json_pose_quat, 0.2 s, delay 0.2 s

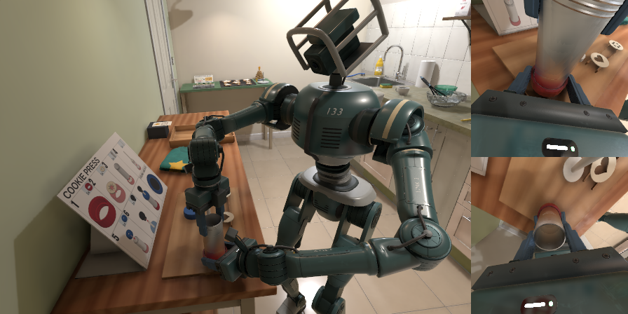R 536 -13 130, 0 0 -100, -98 -21 -1, 55. L 536 -7 30, 11 -90 -43, -99 -12 -1, 67. Base. Camera 817 449 582, -56 -70 -44, -76 65 -5
{"right": {"position": [0.536, -0.013, 0.130], "rotation": [0.003, -0.777, 0.630, 0.000], "gripper": 0.055}, "left": {"position": [0.536, -0.007, 0.030], "rotation": [0.352, 0.631, -0.562, 0.403], "gripper": 0.067}, "base": [0.000, 0.000, 0.000]}

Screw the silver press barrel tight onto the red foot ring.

{"right": {"position": [0.537, -0.012, 0.129], "rotation": [0.006, -0.782, 0.624, 0.000], "gripper": 0.067}, "left": {"rotation": [0.353, 0.630, -0.561, 0.405], "gripper": 0.057}}
